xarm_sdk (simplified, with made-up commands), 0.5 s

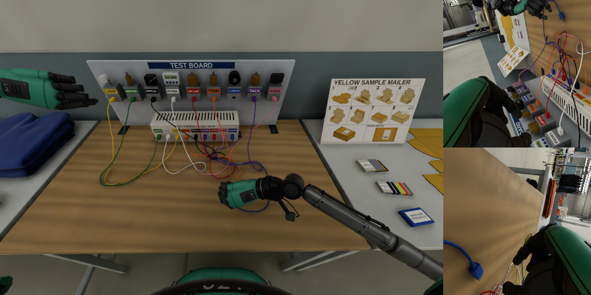R 376 -17 74, 67 42 -61, -57 82 -6, 15, tips 15 26 124, 15 68 125, 7 44 74, -10 40 66, -21 39 59. L 491 358 349, 83 -27 -49, 34 94 6, 12, tips 16 -28 124, 15 -65 126, 6 -43 74, -10 -40 66, -21 -39 59. Base. Head 0 43. Camera 109 0 566, 69 0 -73, 0 -100 0
right.set_servo_cartesian([375.6, -17.1, 74.0, -174.1, 51.9, -140.5])
right.set_gripper_position(131)
right.move_thumb(14.8, 25.8, 124.4)
right.move_index(15.0, 67.6, 125.2)
right.move_middle(6.6, 43.5, 74.4)
right.move_ring(-9.8, 39.9, 65.8)
right.move_little(-21.5, 39.3, 59.5)
left.set_servo_cartesian([491.2, 357.9, 349.4, 172.6, 60.1, 153.7])
left.set_gripper_position(103)
left.move_thumb(15.5, -27.7, 124.0)
left.move_index(15.2, -65.5, 125.6)
left.move_middle(6.5, -43.2, 74.1)
left.move_ring(-9.9, -40.3, 66.2)
left.move_little(-21.0, -39.2, 59.4)
base.move(0.0, 0.0, 0.0)
head.move(0.0, 43.1)

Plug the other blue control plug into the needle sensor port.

right.set_servo_cartesian([375.0, -17.2, 53.4, -174.1, 51.9, -140.5])
right.set_gripper_position(130)
right.move_thumb(14.6, 25.7, 124.4)
right.move_index(14.8, 67.9, 125.2)
right.move_middle(6.6, 43.5, 74.1)
right.move_little(-21.3, 39.4, 59.5)
left.set_servo_cartesian([491.4, 358.1, 349.3, 172.6, 60.1, 153.7])
left.set_gripper_position(104)
left.move_thumb(15.9, -27.2, 124.0)
left.move_index(15.9, -65.5, 125.6)
left.move_middle(6.5, -43.3, 74.3)
left.move_ring(-10.0, -40.9, 65.6)
left.move_little(-21.6, -38.9, 59.8)
base.move(0.1, 0.1, 0.0)
